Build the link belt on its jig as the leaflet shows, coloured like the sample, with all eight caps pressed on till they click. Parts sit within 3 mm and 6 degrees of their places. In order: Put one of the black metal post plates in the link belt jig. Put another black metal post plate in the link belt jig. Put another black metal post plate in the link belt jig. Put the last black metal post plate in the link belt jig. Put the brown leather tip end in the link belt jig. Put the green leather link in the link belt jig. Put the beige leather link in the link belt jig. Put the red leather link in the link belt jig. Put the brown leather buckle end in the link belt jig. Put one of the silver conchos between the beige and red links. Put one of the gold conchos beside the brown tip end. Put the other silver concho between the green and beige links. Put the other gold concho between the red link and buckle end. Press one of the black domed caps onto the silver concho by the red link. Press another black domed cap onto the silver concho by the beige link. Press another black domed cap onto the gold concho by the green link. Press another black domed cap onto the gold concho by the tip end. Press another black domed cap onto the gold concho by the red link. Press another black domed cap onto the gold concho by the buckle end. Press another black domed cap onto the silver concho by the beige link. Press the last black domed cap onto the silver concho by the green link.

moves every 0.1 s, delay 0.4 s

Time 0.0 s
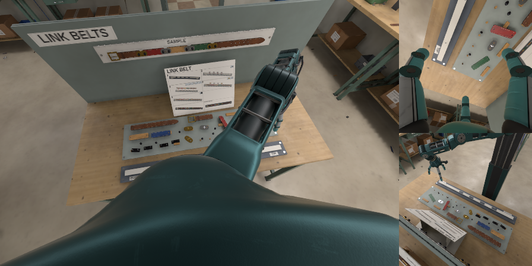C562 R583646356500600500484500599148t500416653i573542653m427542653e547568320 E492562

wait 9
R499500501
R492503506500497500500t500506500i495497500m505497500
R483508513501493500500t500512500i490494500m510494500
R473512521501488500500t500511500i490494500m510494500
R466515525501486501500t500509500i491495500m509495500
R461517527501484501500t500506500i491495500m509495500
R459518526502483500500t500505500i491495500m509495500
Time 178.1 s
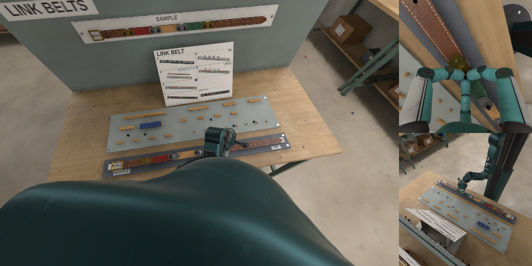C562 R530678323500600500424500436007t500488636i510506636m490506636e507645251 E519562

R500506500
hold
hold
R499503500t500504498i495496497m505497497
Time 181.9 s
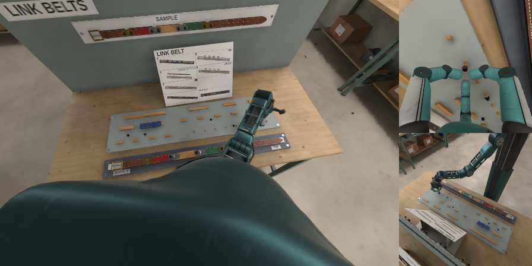C562 R580678367500600500424500436015t500484636i514508636m486508636e534623298 E519562

R500507500t500501500i499499500m501499500
R500503500t500503499i497498498m503498498
Rt500505498i494496496m506497496
Rt500500501i501500501m499500501
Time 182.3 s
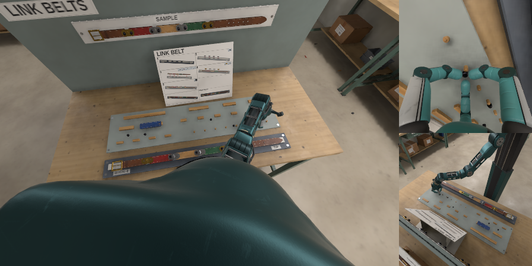C562 R580683367500600500424500436015t500484636i514508636m487508636e534623298 E519562

hold
Rt500501499i498499499m502499499
Rt500503498i496498498m504498498
Ri495497497m505497497
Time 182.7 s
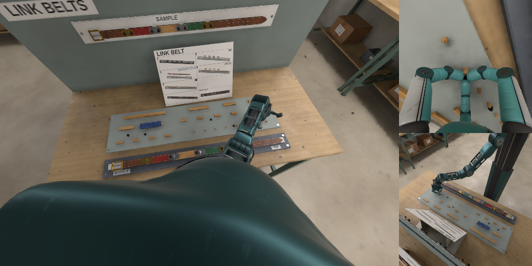C562 R580685367500600500424500436008t500487635i510506634m489506634e534623298 E519562

Ri497498499m503498499
Rm503498498
Ri497498498
Rm504498497
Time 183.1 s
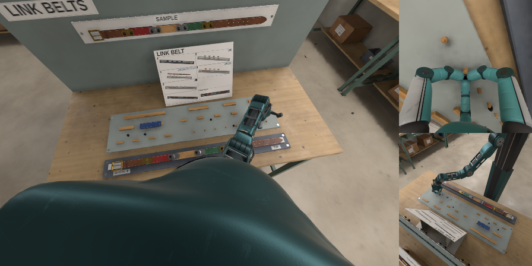C562 R580685367500600500424500436008t500488635i511506635m489506635e534623298 E519562

Ri496498497
Rt500503499i495497497m505497497
R500497500t500503498i495497496m506497496
R500494500t500504498i494497496
R500490500
R500488500
R498483497
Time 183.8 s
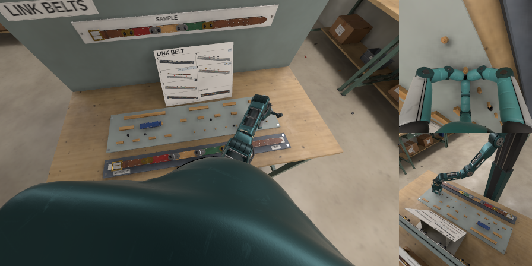C562 R580685367500600500424500436008t500488635i510506635m489506635e534623298 E519562

R494480494
R485481486
R477485477t500504497i493496495m507496494
R470491469t500505497m508495494
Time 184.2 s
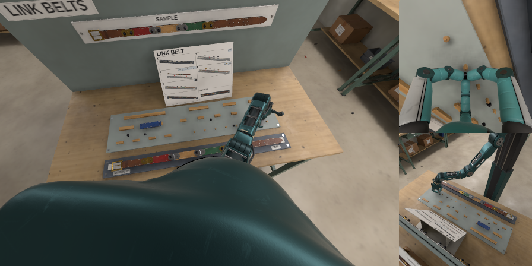C562 R580681367500600500424500436007t500488636i510506635m489506636e534623297 E519562

R466497466t500506496i491495494m509495493
R464500465
R464501465
R464501465
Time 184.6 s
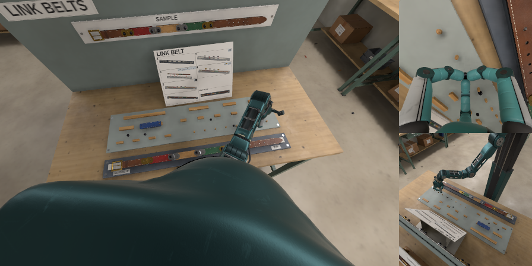C562 R574674361501600501423501436007t500488636i510506635m489506636e530629292 E519562

R464501464
R465501464
R465501466499500501500
R470502470
